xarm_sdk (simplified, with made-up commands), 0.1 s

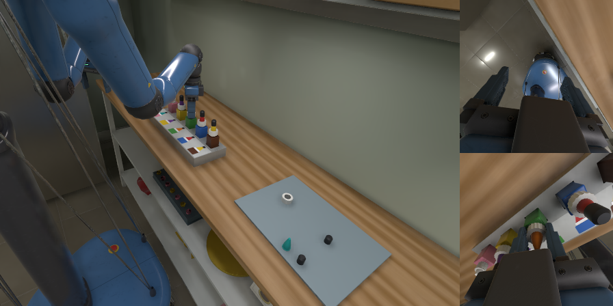R 477 76 102, 0 0 -100, -47 -88 0, 33. L 227 449 116, 3 4 -100, 66 -75 -1, 94. Base. Camera 9 -704 555, 55 61 -57, 78 -61 10
right.set_servo_cartesian([477.4, 76.4, 102.2, -179.8, -0.1, -28.2])
right.set_gripper_position(297)
left.set_servo_cartesian([226.5, 449.3, 115.6, -179.4, -2.4, 41.0])
left.set_gripper_position(850)
base.move(0.0, 0.0, 0.0)

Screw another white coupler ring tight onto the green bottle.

right.set_servo_cartesian([477.4, 75.7, 101.1, -179.9, 0.0, -54.8])
right.set_gripper_position(245)
left.set_servo_cartesian([226.7, 449.0, 115.7, -179.4, -2.4, 41.0])
base.move(0.0, 0.1, 0.0)
